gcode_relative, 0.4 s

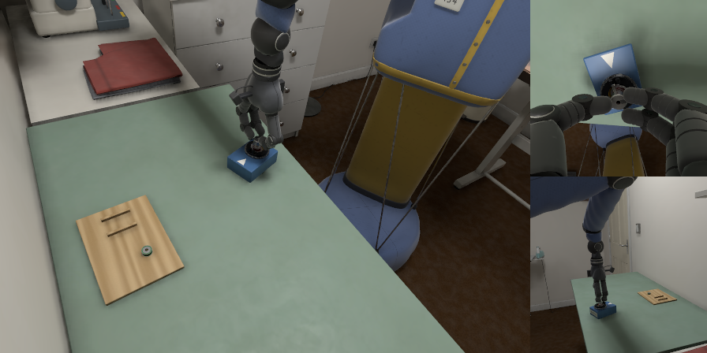R 606 -324 880, 0 0 -100, -49 -87 -1, 12, tips 0 -20 160, 15 15 161, -15 15 161. Camera 1200 -42 1433, -64 -27 -72, -48 87 10

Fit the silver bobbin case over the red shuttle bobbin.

G91 G1 X-0.5 Y-3.8 Z-11.7 A9.3 B-2.1 C0.4 S0.0
